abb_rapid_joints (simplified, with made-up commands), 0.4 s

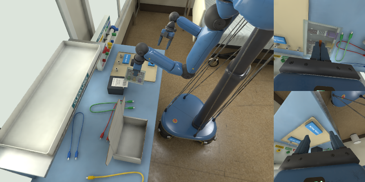R joints -19 5 107 26 -101 -68, 434 10 974, 0 45 -89, -100 -7 -3, 67. L joints 30 1 120 1 -112 0, 402 397 1001, 15 7 -99, -49 87 -2, 7. Torso joints 786. Base. Camera -78 983 1860, 36 -45 -81, -78 -63 1
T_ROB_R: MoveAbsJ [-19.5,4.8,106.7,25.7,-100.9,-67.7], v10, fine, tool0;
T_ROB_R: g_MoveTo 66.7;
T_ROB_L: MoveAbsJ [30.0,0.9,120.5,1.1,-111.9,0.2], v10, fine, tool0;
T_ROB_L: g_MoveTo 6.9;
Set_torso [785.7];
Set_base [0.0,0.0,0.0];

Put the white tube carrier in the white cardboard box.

T_ROB_R: MoveAbsJ [-23.2,16.0,86.0,22.4,-99.3,-83.1], v300, fine, tool0;
T_ROB_R: g_MoveTo 63.7;
T_ROB_L: MoveAbsJ [45.4,-1.9,123.6,1.5,-112.7,-15.2], v300, fine, tool0;
T_ROB_L: g_MoveTo 0.4;
Set_base [-0.1,-0.1,0.0];
